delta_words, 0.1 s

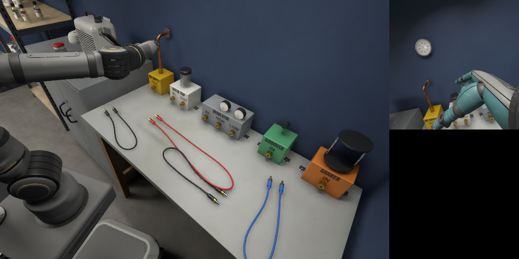R -158 272 658, -36 42 83, 88 -14 45, 61, tips 13 -11 103, 13 89 104, 5 36 62. Base. Camera 651, 2 69 72, 100 -3 0

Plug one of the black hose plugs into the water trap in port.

R left 38 down 49 away 67 tipnear 2 ccw 1 tipright 4 open 1t500500500i501500500m500501500
